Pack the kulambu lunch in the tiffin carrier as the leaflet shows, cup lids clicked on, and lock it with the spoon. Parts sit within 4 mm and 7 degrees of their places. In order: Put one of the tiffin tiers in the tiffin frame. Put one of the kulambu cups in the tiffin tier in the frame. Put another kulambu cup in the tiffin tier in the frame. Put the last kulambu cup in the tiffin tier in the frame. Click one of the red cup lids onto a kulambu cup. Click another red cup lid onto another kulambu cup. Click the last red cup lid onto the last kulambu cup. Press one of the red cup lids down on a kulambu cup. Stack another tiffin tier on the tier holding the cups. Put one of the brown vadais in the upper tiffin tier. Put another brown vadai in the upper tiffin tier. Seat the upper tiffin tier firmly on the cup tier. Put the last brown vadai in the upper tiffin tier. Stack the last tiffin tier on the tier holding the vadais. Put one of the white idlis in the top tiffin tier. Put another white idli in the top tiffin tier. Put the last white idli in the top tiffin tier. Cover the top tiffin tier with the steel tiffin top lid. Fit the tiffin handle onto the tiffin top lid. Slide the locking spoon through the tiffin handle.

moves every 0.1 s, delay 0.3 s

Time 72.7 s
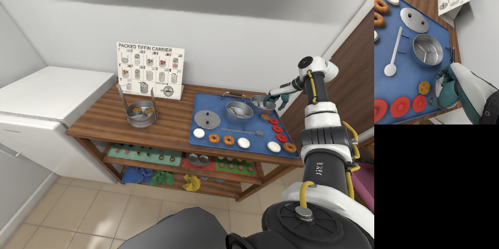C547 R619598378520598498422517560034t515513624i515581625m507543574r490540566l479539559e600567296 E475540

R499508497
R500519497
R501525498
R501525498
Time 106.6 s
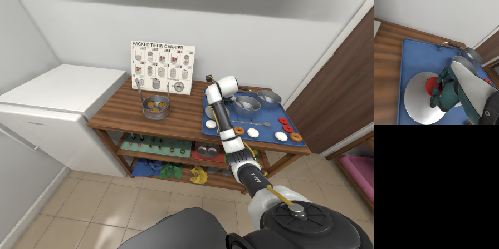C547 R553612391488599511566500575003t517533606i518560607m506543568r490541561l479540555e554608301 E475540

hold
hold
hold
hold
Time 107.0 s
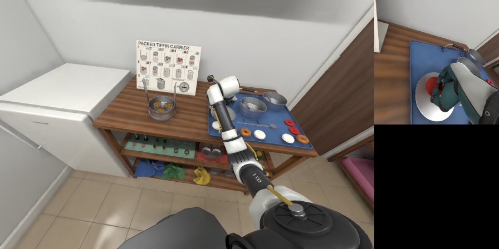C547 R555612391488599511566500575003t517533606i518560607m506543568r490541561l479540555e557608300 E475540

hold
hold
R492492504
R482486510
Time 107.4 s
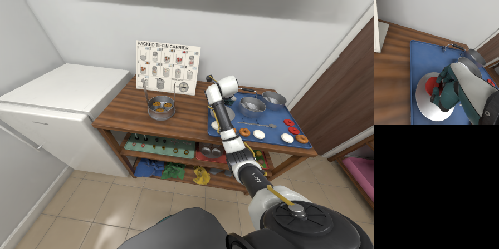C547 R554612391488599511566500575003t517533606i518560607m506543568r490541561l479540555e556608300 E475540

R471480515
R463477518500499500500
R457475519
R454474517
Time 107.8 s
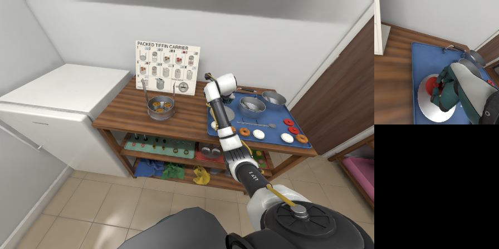C547 R550610394488599511566500575003t517533606i518560607m506543568r490541561l479540555e550606303 E475540

R453474514501499500500
R452474512501498500500
R451474509
R450474506500498500500
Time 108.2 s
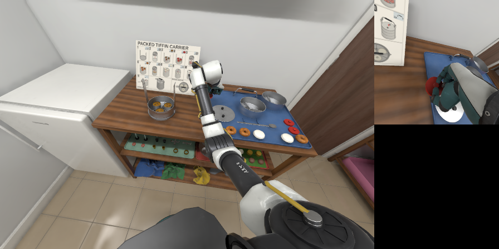C547 R534600402487599510565501576003t517533606i518560607m506543568r490541561l479540555e532597311 E475540

R450475503
R450476500501498500500
R449477495
R448479491501498500500
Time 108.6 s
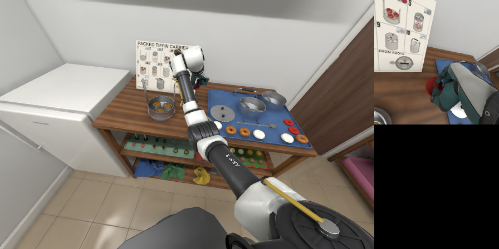C547 R514590406487599510563500577003t517533606i518560607m506543568r490541561l479540555e515584314 E475540

R448484487
R449489483500498500500
R452499478
R455510475500499500500
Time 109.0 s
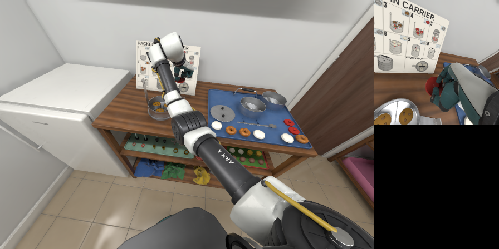C547 R492581406487599510562500579003t517533606i518560607m506543568r490541561l479540555e502573313 E475540

R463526475500499501500
R474537479500498501500
R485544485
R492541491500499500500
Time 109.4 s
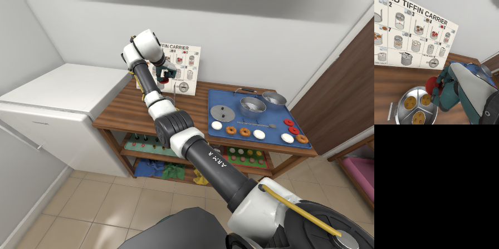C547 R474580399487599510560500580003t517533606i518560607m506543568r490541561l479540555e492570307 E475540

R497534495
R499525497
R500512498
hold
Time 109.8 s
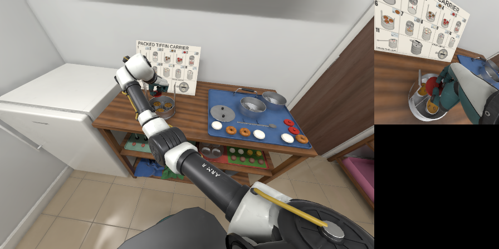C547 R464599392487599510559500581003t517533606i518560607m506543568r490541561l479540555e489582300 E475540

hold
hold
Rt500502499i500498500
hold
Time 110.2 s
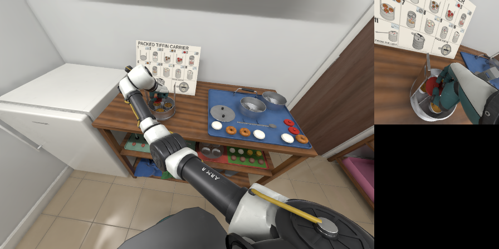C547 R464606391486599510558500581003t517533606i518560607m506543568r490541561l479540555e489585298 E475540

hold
hold
R497504504499500500500
R495510510
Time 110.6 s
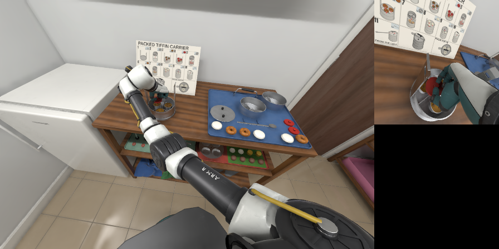C547 R464606391486599509558500581003t517533606i518560608m506543568r490541561l479540555e489585298 E475540

R495513510
R496514506
R498512502500500500500
R500510499
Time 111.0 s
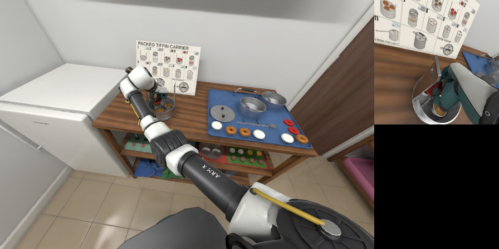C547 R463609394487599508558501581003t517533606i518560608m506543568r490541561l479540555e490583300 E475540

R500508498
R500506498
hold
hold
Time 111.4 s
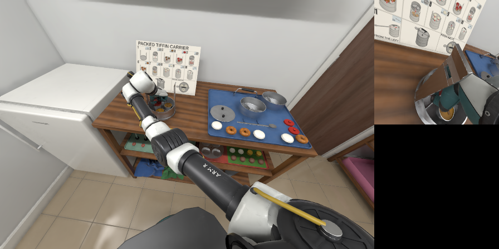C547 R462615396487599508558501581003t517533606i518560608m506543568r490541561l479540555e490582301 E475540

hold
R499499499
R499501499
R500504498
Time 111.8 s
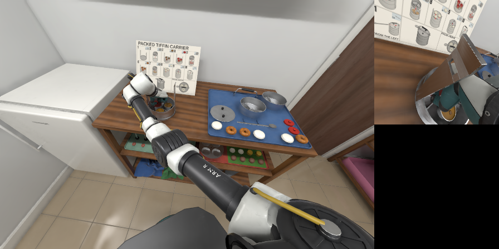C547 R462616396487599508558501581003t517533606i518560608m506543568r490541561l479540555e490583300 E475540

R500506498
R500509498
R500510498
R500512498
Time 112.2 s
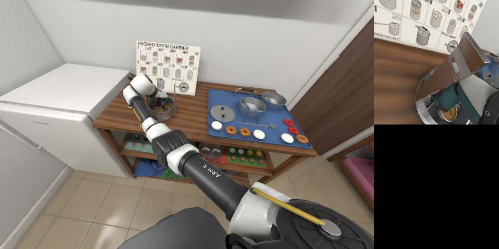C547 R462617396486599509558501581003t517533606i518559607m506543568r490541561l479540555e490583301 E475540

R500513498
R500513498
R500513498
hold
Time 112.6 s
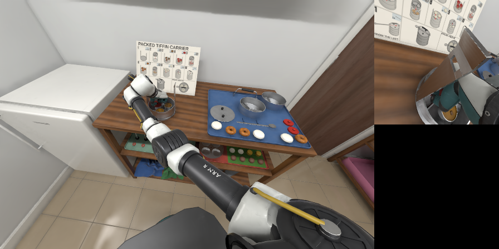C547 R462617397486599510558500581003t517534605i518560607m506543568r490541561l479540555e490583301 E475540

hold
R499503499499500500500
R500504498498500500500
R500502498
R500500497
R500499497
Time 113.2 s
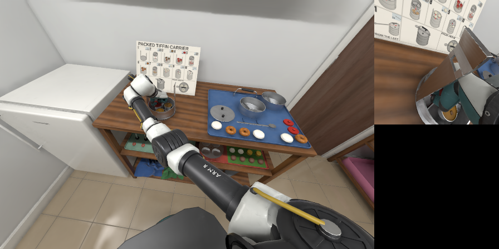C547 R462617397486599509558500581003t517534605i518559607m506543568r490541561l479540555e490583301 E475540

hold
hold
hold
hold
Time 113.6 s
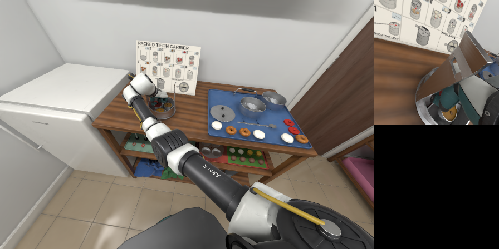C547 R462617396486599508558501581003t517533606i518560608m506543568r490541561l479540555e490583300 E475540

Rt500501500
Rt500500499i500499500
Rt500497501i500502500
Rt500495501i500505500
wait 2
Rt500498500i499502501
hold
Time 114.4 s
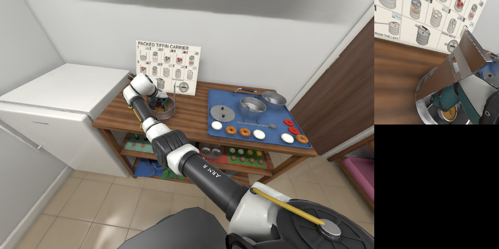C547 R462617396486599508558501581005t517532606i518560607m506543568r490541561l479540555e490583300 E475540

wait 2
R500488499i499502501
R500475499
R502458502t500501500m500500502r500500501l500500501
R506450505499500499500m500500504r500500502l500500502
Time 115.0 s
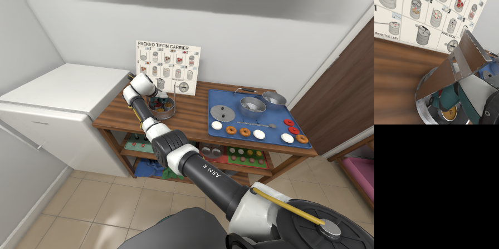C547 R462617396486599508558501581010t518528606i518564607m506543568r490541561l479540555e490583300 E475540

R515448509499500498500m500500504r500499503
R524450512499501498500i500500499m500500503r500499503l500500502
R534457514498501498500m500500502r500500502
R540463514498501498500i500499500r500500502
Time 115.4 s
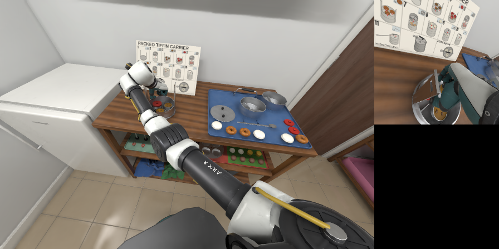C547 R463603397487599508558502581010t518529606i517566608m506543570r490541562l478540556e490576303 E475540

R546469514498501497500l500499501
R548474514498502497500m500501501
R551480512498502497500l501499501
R552484510498501497500
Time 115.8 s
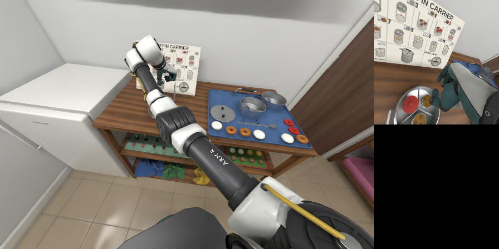C547 R477585403490599505559502580010t518529606i517566608m506543573r490540565l478540558e495566310 E475540

R554488509498501497500
R555490508497502496500
R555494505497502496500
R556496504498502496500
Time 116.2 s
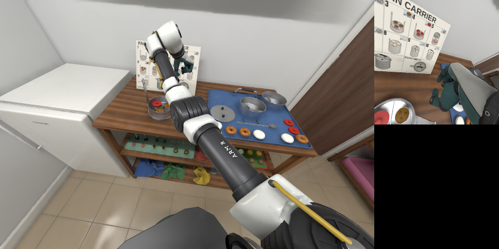C547 R498577408494600502561502579010t518529606i517565608m506544574r490540566l479539559e505561316 E475540

R556499502498502496500
R555500501497502496500
R555501499497501497500
R556502497498501497500
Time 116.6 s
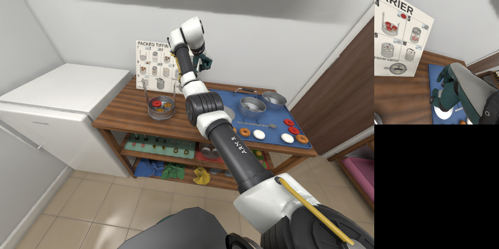C547 R522574411499600498563502577010t518529606i517565608m506544574r490540566l479539559e516560321 E475540

R556505495498502496500
R555506494497502496500
R554506493497502496500
R555508491497502496500
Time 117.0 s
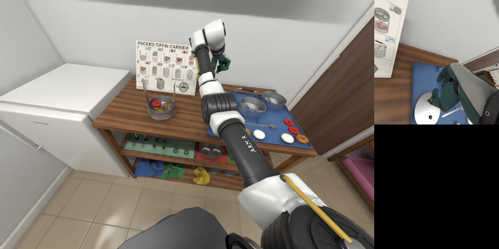C547 R546575411503600494565502576010t518529606i517565608m506544574r490540566l479539559e528562323 E475540

R554510489497502496500
R553510488497502496500
R553510486497502496500
R553511485498502496500
